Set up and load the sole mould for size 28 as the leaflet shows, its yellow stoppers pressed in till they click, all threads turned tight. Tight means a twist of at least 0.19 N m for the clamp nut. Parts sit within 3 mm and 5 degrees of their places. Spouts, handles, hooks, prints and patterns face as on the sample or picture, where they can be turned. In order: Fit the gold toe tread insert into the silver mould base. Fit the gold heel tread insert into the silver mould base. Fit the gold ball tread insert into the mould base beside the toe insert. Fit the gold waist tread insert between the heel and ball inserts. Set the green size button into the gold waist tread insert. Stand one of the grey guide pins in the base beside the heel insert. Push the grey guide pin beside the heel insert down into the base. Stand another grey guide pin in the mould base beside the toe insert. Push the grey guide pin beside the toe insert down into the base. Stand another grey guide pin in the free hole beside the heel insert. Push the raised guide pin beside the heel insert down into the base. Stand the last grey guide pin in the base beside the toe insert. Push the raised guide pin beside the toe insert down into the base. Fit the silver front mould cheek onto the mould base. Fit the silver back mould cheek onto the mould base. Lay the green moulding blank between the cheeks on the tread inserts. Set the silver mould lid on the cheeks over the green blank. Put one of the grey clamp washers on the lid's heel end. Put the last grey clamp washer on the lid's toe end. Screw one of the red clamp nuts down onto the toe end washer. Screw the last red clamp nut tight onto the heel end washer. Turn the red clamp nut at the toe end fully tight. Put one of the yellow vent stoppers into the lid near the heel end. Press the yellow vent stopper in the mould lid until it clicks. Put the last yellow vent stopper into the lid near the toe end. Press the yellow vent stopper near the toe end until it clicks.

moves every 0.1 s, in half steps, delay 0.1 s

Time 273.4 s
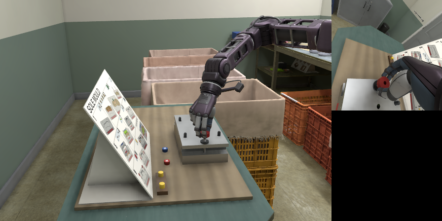C520 R528593457498600502447500416022t513520604i520555605m505555605r492536548l482535543e586525518

R502506498
R500506498
R500506498
R500504498
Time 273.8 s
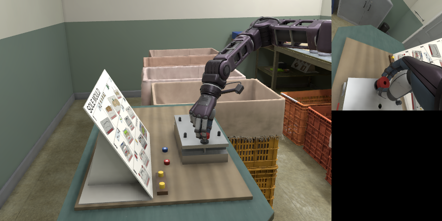C520 R528594457498600502446501416022t513520604i520555605m505555605r492536548l482535543e585526518

hold
hold
R500500500498500498500t500506499i500499500m500496499
R500500500496500496500t500499500i500499500m500499500
R502500500496500496500t500498500i500502500m500502500
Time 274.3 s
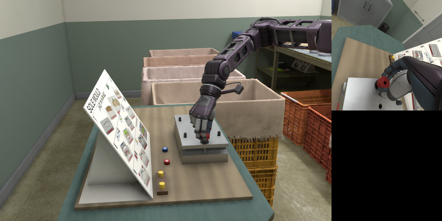C520 R528594457499600501447500416023t513520604i520556605m505556605r492536548l482535543e585526518

R498500500t500496500i500504500m500504500
R478500502t500496500i500505500m500505500
R466500497t500497500m500503500e475498484
R500500478m500504500r500500501l500499501
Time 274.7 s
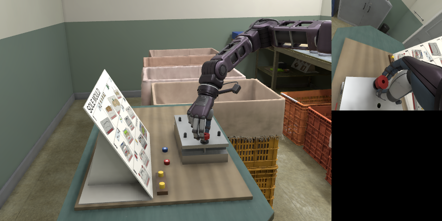C520 R525594457500600500447500415032t513516604i520560605m505560605r492536548l482535543e584527517

R545498464i500501500
R564498483t501501500i500501500
R545498514t503505500r500500501l500500501
R490500543r500500502l500500501
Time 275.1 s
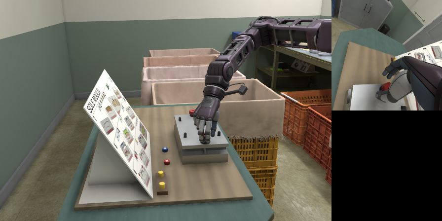C520 R533594455499600500446500416035t513515604i520562605m505563605r492535549l482534544e587525519

R446500546i500501500r500497503l501499504
R434500519r500497503l501499504
R457502484m500496499r500498503e464500477
R512500453i499498500e477488486
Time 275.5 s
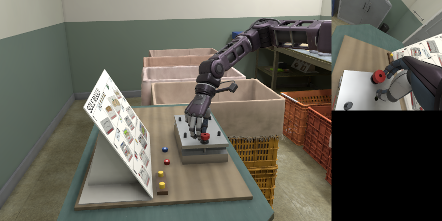C520 R524594459500600500447500415035t513516604i520563605m505563605r492533552l482533548e584526517

R556498448l500500501e498478498
R566498477r500500501l500500501
R545498514t504505500
R490500543t501502500r500500501l500500501
